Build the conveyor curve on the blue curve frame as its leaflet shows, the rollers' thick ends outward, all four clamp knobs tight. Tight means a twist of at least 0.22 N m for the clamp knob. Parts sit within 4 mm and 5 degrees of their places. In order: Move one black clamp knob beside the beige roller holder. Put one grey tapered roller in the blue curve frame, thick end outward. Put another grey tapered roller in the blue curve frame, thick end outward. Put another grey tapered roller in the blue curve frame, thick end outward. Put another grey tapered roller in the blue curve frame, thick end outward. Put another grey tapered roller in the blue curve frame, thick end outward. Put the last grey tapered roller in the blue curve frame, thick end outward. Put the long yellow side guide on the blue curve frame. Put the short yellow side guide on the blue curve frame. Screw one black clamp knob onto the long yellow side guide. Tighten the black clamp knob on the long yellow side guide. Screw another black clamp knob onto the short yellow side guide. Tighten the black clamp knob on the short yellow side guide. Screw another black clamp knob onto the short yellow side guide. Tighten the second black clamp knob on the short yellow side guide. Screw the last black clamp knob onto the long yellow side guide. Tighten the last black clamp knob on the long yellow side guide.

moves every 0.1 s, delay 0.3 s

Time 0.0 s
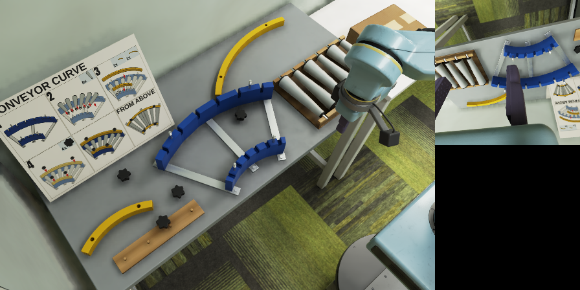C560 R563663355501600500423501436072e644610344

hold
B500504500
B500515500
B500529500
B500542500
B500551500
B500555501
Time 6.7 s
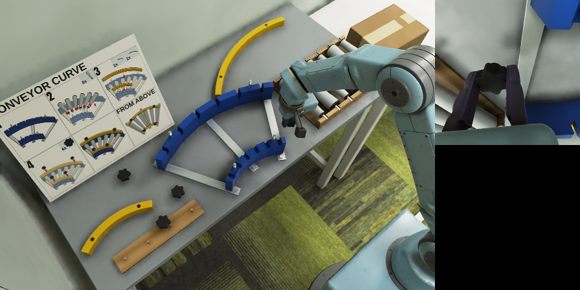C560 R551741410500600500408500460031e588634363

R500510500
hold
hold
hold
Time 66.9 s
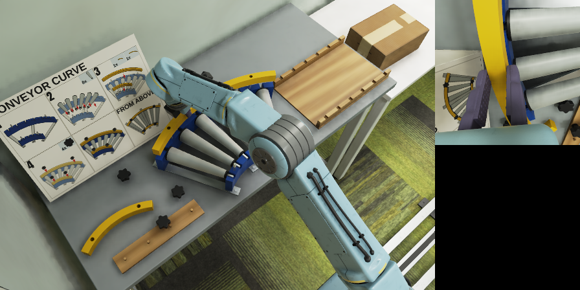C560 R479722406515596521579501438019e531657341

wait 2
R500506500
R500513500
R500516500
R500515499
R501509500
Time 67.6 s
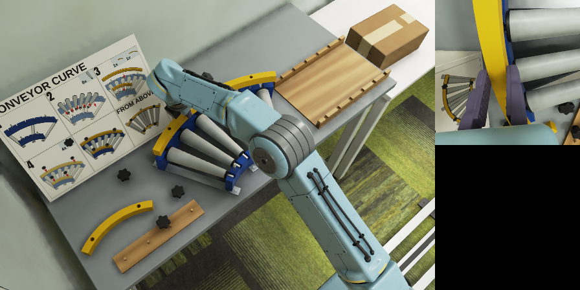C560 R479724406516596521579501438019e531657341

hold
hold
R500501500500500500514
hold
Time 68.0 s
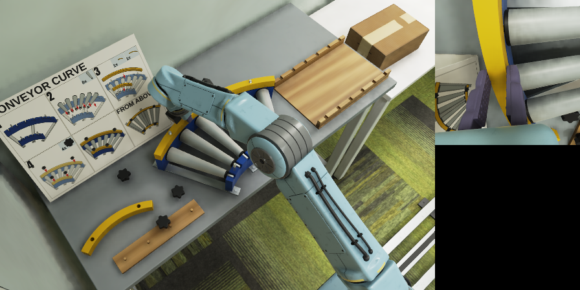C560 R479729406516596521579501438019e530659342

hold
hold
hold
hold
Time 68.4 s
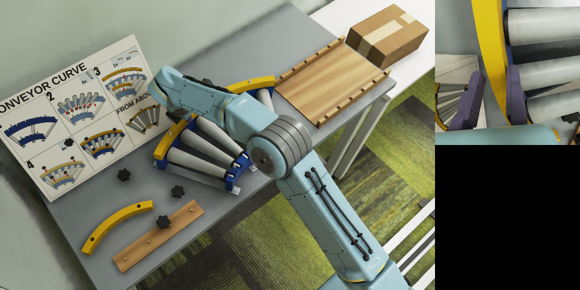C560 R479729406516596521579501438027e530659342

R500495498
R500486495
R493480485499501501500
R481480470497502503500
R471488457496503504500
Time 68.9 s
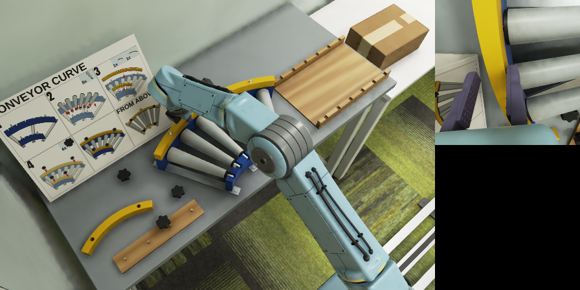C560 R479729405516596521579501438034e530658342

R466497449495504505500
R463504446494504506500
R463506446494505505500
R464507446494505505500
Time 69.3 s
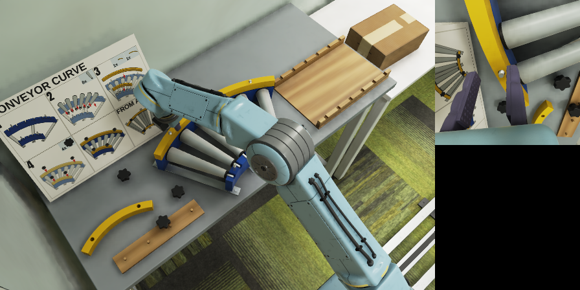C560 R470721390512598517576502435034e529653336

R464509445494504505500
R465509446494504505500
R464511446494505505500
R466515450495504505500
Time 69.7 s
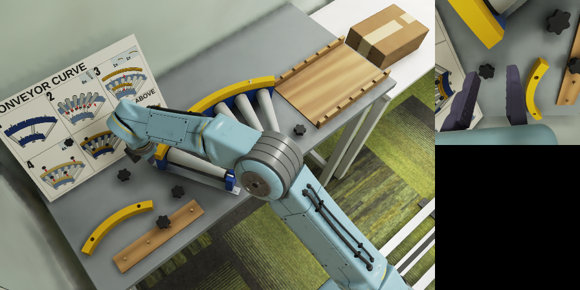C560 R454724366505600507572502430034e523651328

R469521453495504504500
R476524464495503503500
R486524480
R495516494499501501500
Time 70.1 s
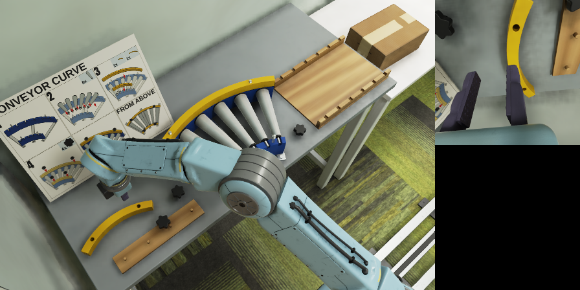C560 R440730342498600499567501426034e516653320

R499507498
hold
R500500500
hold
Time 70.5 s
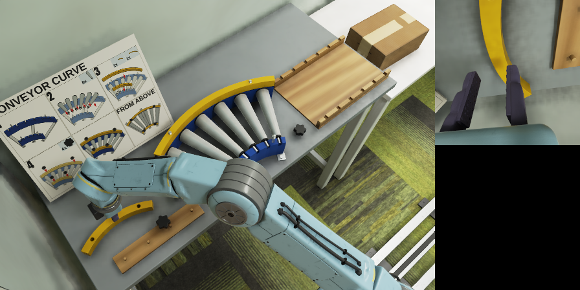C560 R435738334496600495565499424034e511658318

R499505500
R499514500
R498522499
R498523499
R499517500500500500466
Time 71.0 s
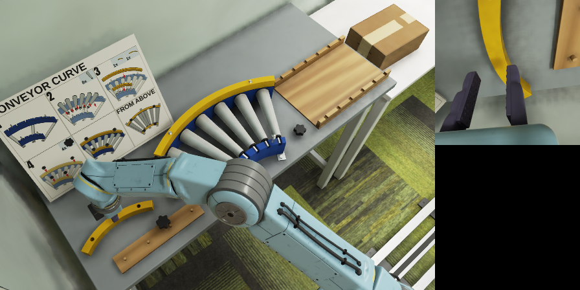C560 R435739334496600495565499424034e511659318

R499508501
R499501502
R499500501
hold
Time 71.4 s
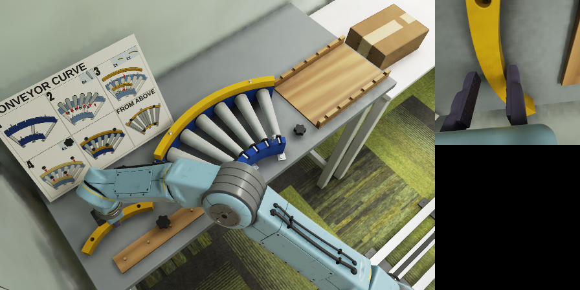C560 R434748334496600495565499424031e508663319

hold
hold
hold
R500490500
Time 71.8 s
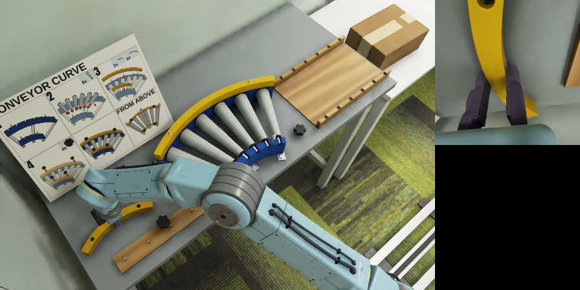C560 R433748334496600495565499424019e508664319

R502477501
R510461504
R519453509
R533454516
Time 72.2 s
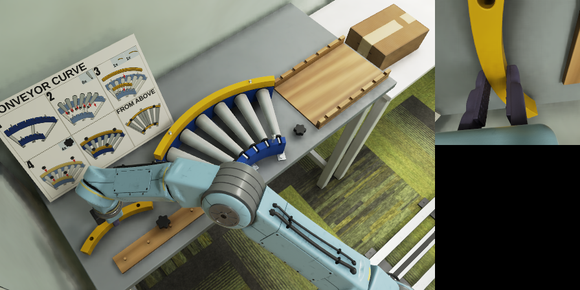C560 R433747334496600495565499424019e508663319

R545463521
R553474524
R556483526500501500500
R557488527
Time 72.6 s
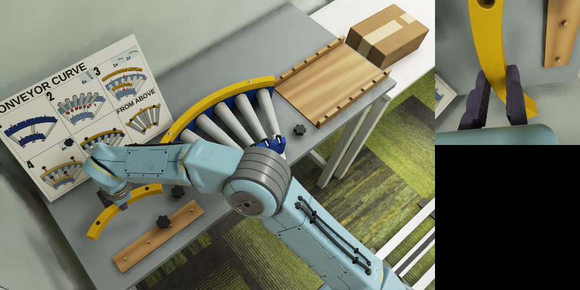C560 R444727340496600495565499424019e518650319

R557489527
R557489526
R557489527
R558489527
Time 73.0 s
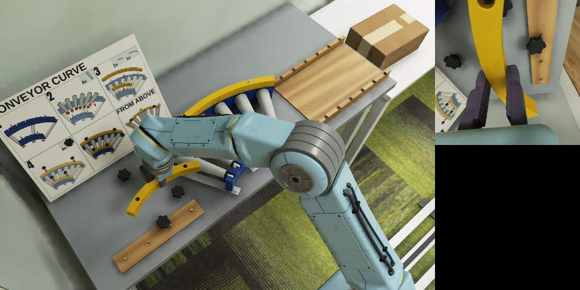C560 R466720350495600495564500423019e537636323

R557490526500501499500
R558491527
R557493527
R554501526
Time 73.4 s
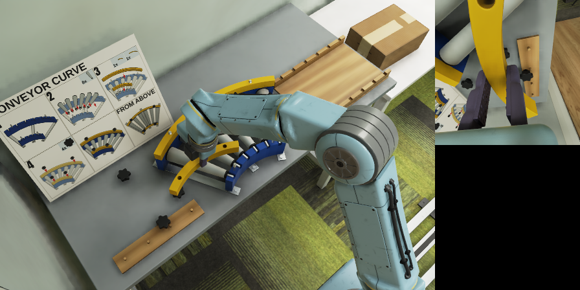C560 R494715364495600495564499423019e554627324

R549508523
R533514516
R517517508
R505511502
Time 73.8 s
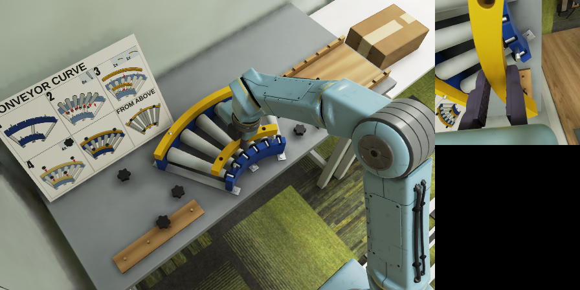C560 R515713375496600495564499423019e567623325

R501504500
R500500500
hold
hold
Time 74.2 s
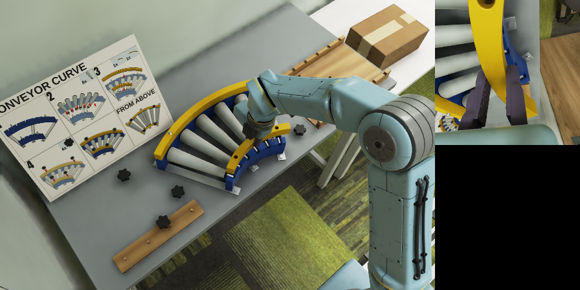C560 R525719380496600495564499423019e571624328

hold
R499503500
R499507500
R500508501
R501505501
R500505500
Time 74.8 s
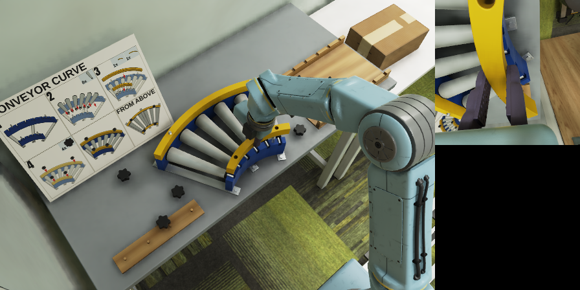C560 R525720380496600495564499423019e570624329

R500505500
R500503500
hold
hold
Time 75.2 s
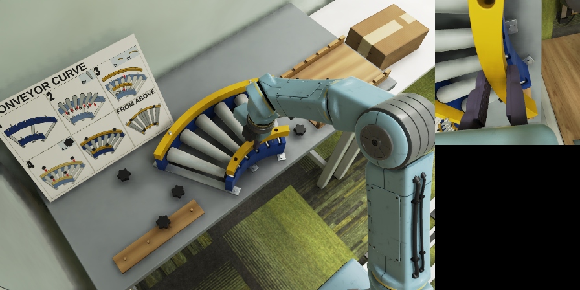C560 R525723380496600495564499423019e570626330

R500507500
R500514500
R500516500
R500514500
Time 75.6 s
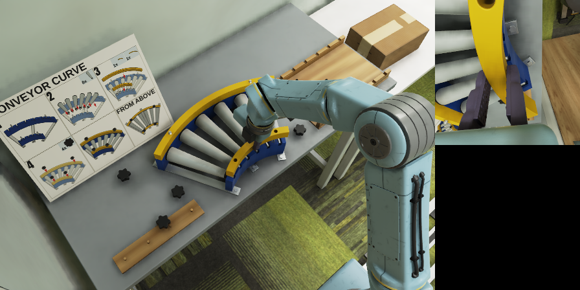C560 R525724380496600495564499423019e570626330

R500508500
R499502500
hold
R500500500
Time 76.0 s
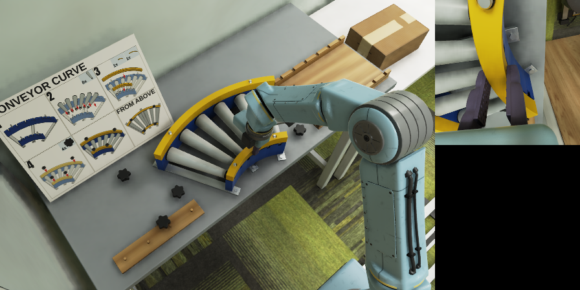C560 R525731380496600495564499423019e568628333

R500500500500500499514
hold
R500500500500500500500
hold
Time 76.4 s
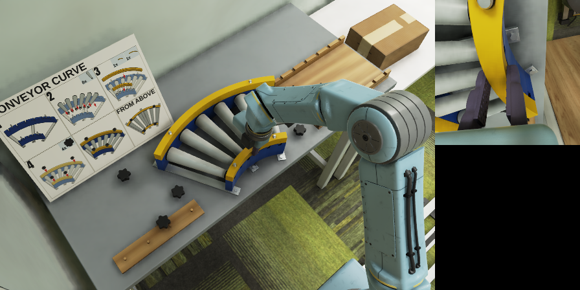C560 R525731380496600495564499423019e568628334

R501498500
R501490499
R499481498500499500509
R482476497500495500500
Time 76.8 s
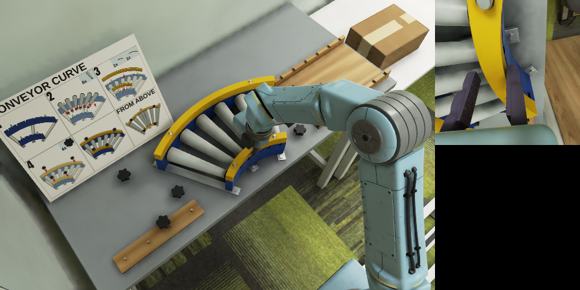C560 R525731380496600495564499423034e568628334

R462477496501491500500
R446487494501488499500
R439498493501486499500
R435503494501484500500
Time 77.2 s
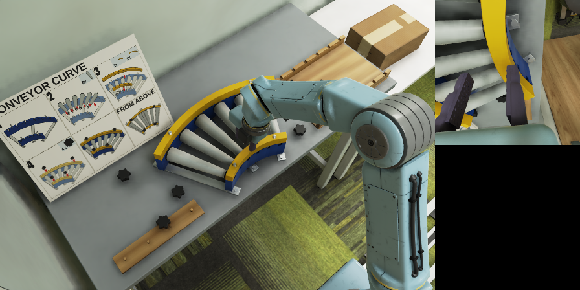C560 R519722379496600495568499426042e568626331

R435503494502484500500
R435502493502485500500
R436503493501485500500
R436503493501484499500
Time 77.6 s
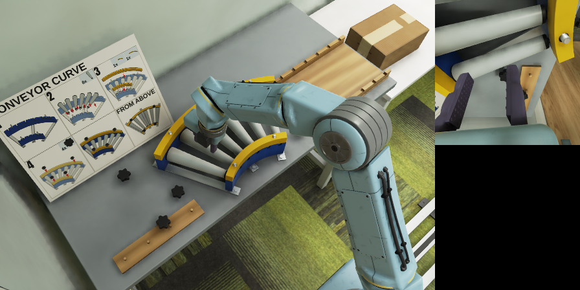C560 R496721376498600496580499440043e555632333

R438503494501485499500
R445503494501487500500
R454504496501489500500
R459506497501490500500
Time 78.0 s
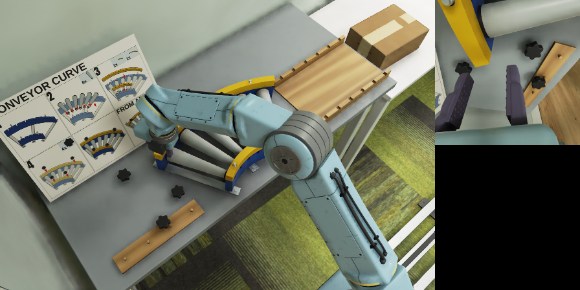C560 R464722372500600498593499464043e536646335

R464522496501491500500
R472539497501493500500
R485538499
R496527500
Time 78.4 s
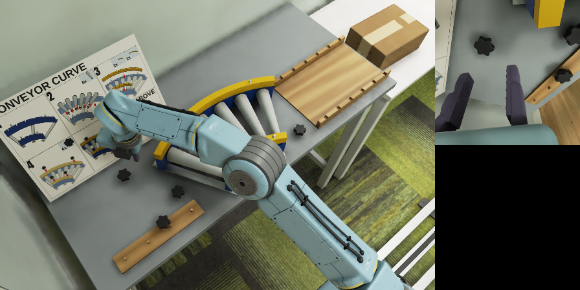C560 R444725369500600499598499480043e518663333

R500513500
hold
hold
hold
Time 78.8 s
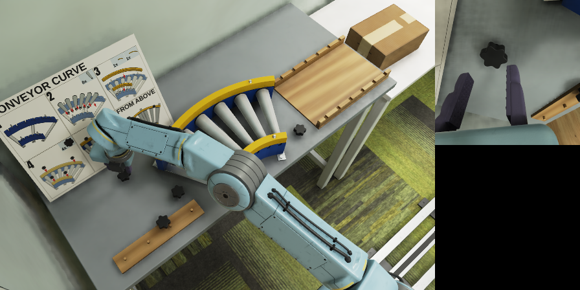C560 R439738368501600500599499484043e511676333

R500510500
R501520500
R501524500
R500520500500500500460
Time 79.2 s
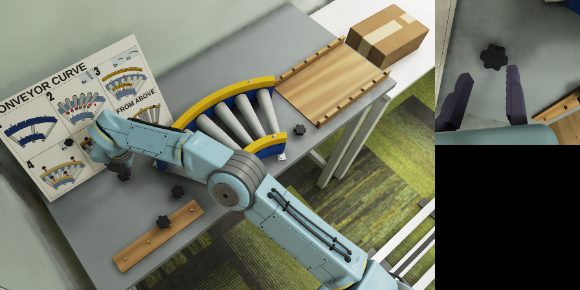C560 R438740369500600500599500484043e511676333

R499513500500500500460
R497504501500499500460
R498499501500500500464
hold
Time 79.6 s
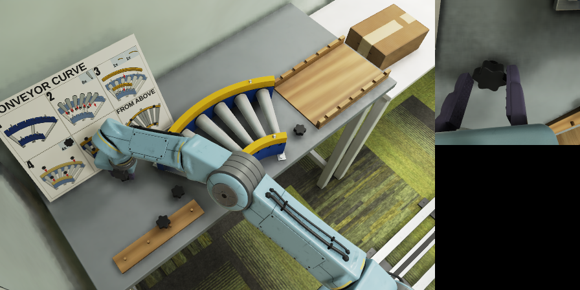C560 R439749368501600499599499484040e510679334

R500500500500500500500
hold
hold
hold
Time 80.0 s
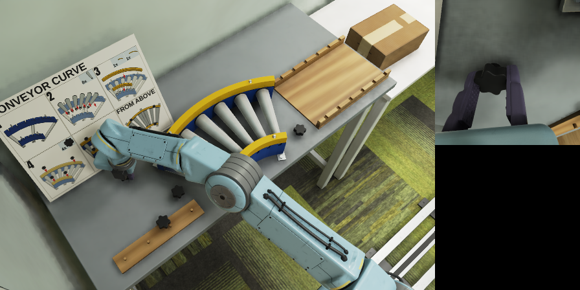C560 R438749369501600499599499484032e510681334

R500491500
R501480500
R505465501500502500500
R510455504500506500500
R519452511500512500500
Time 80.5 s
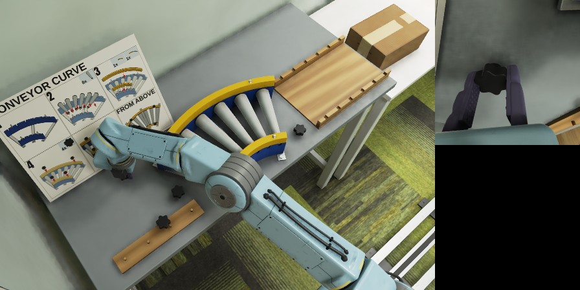C560 R438747369501600499599499484031e510681334

R529457518500518500500
R538468524500525500500
R544480527500529500500
R544490529500530500500e532477514
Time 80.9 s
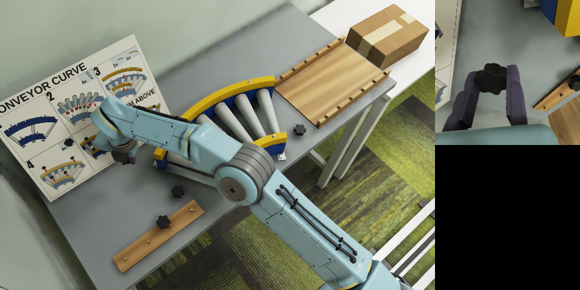C560 R444728372500600500596500471031e514670333

R540496526499526500500
R530500519499520500500
R518500512500512499500
R508500506501506499500
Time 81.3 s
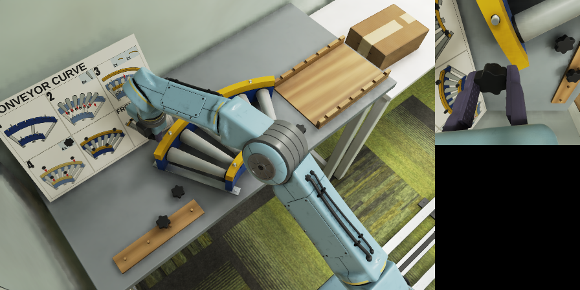C560 R462720384500600500575500434031e527657338

hold
R501500500500500500500
R500500500
R500501500
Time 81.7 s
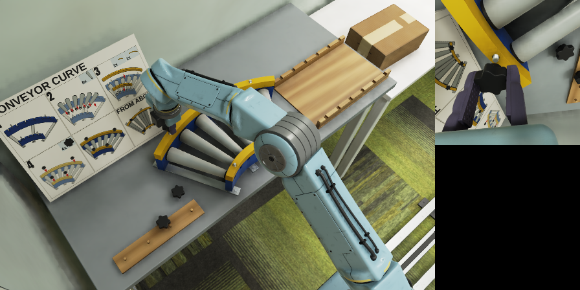C560 R469720389501600500563499422031e533654340

R500505500
R500510500
R500509500
R500506500
R500504500
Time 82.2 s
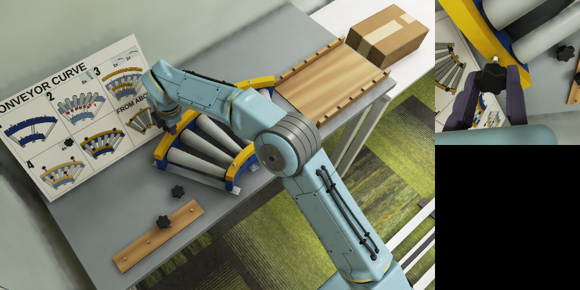C560 R469721389501600500563499423031e533654341

R500504500
hold
R500501500
hold
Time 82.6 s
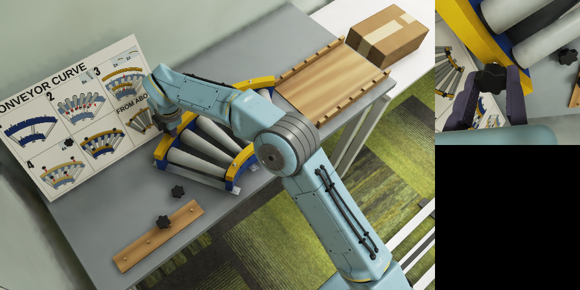C560 R469724389501600499563499423031e533655341

hold
R497501499500522500500
R495501497500545500500
R493501498500552500500
R493501499500552500500
R493501501500553500500
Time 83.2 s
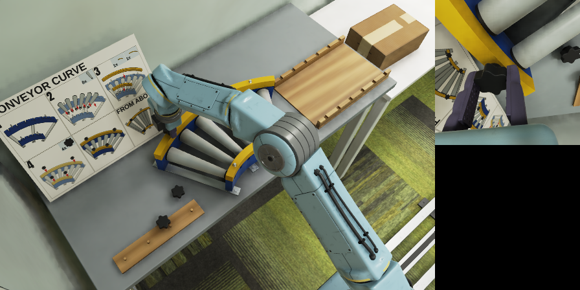C560 R469724389501600499552499415031e532655341

R493501502500552500500
R496501502500536500500
R498501501500515500500
hold
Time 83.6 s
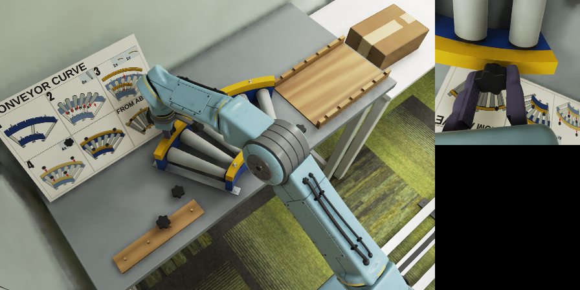C560 R466724388500600499486499401031e527656337

hold
R500501500500499500517
hold
hold
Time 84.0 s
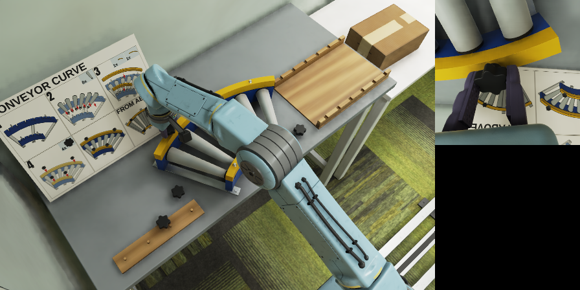C560 R465724389500600500445500416031e525658336

hold
hold
R494499506
R488498514
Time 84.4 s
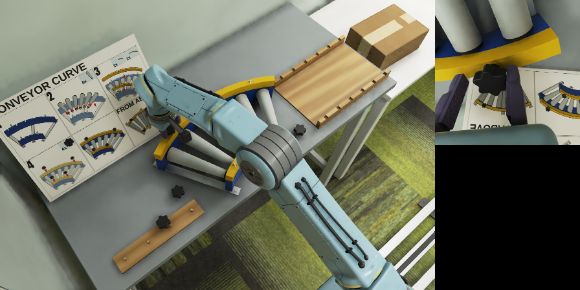C560 R465725389500600499446500416049e525658336

R494499521
R505500524
R516500520
R523501512
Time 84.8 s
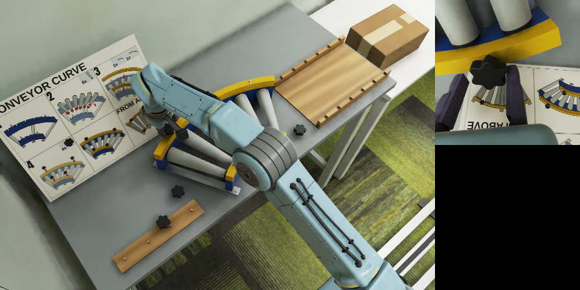C560 R463724390500600499446500416049e522663338

R524500500
R523500489
R515499481
R506500477
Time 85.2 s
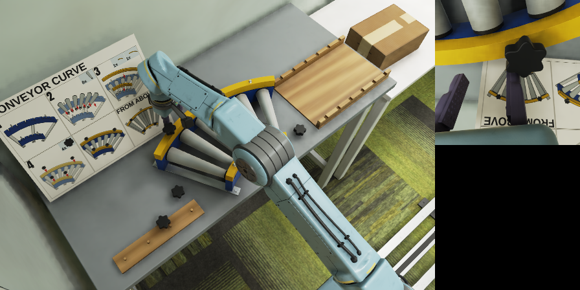C560 R465724399500600500446500416049e524666342

R495500476
R484500478
R478500488
R475500501
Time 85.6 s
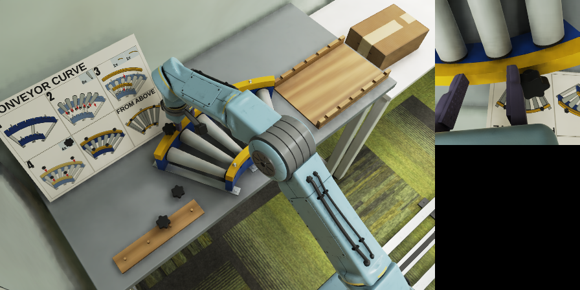C560 R474724395500600500446500416049e531653338

R477500513500500500500
R482501519
R492501522
R505502524
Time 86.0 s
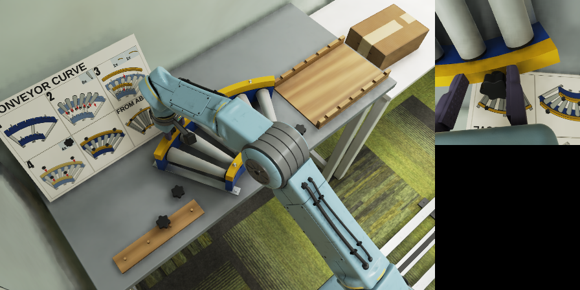C560 R466724388501600500446500416049e526656335

R517501520
R523501512
R525500500
R522500489
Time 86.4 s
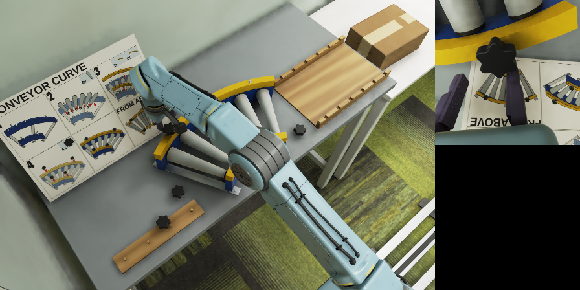C560 R462724396501600499446500416049e521669341

R514500482
R507500477
R495500475
R484500478
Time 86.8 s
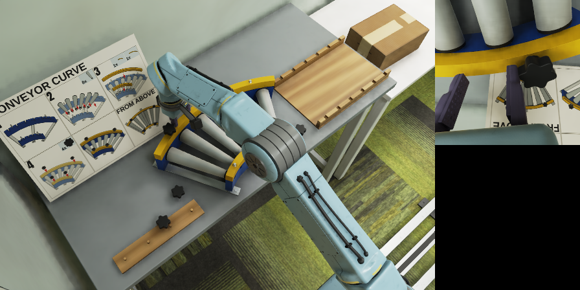C560 R472725398500600499446500416049e528659341

R478500489
R476500502
R477500513
R482501519
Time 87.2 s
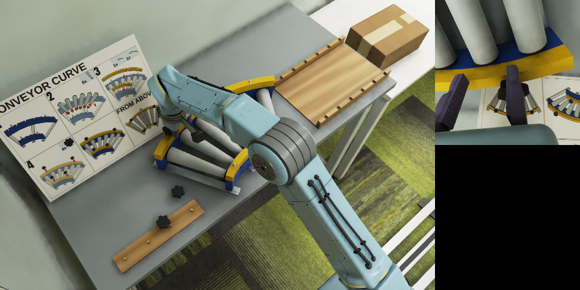C560 R471725388501600500446500416049e529652335

R493501522
R506501524
R517501520
R523501511
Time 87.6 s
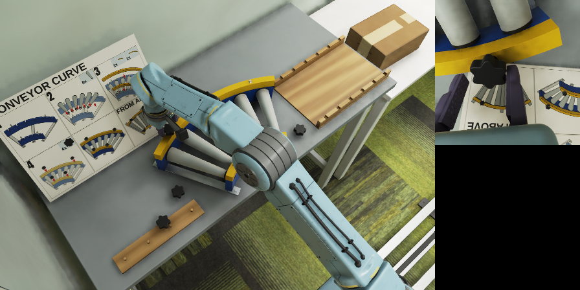C560 R462725391501600499446500416049e522663338

R524500499
R522500489
R515499481
R506500477
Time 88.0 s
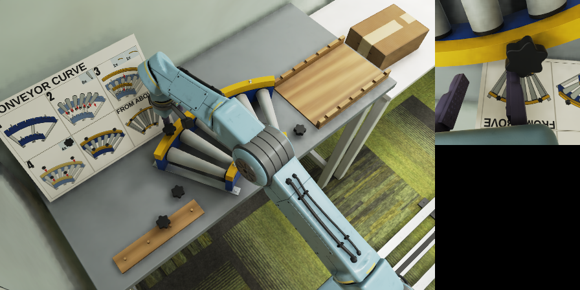C560 R465725399500600500446500416049e524666342

R494500476
R484499478
R478499489
R475500502
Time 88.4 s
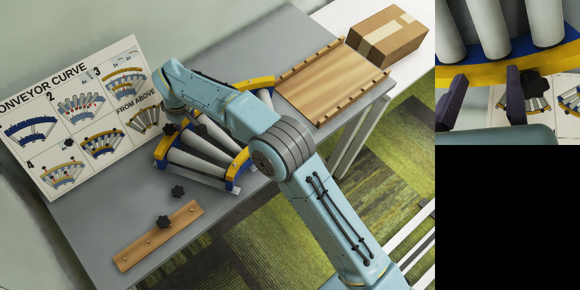C560 R474725395500600500446500416049e530653338

R478501514
R483501519
R493501522
R506501524
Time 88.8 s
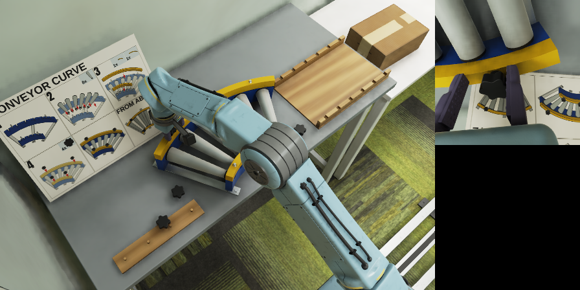C560 R466725388501600499446500416049e525656335

R517501520
R523501511
R525500499
R523500488
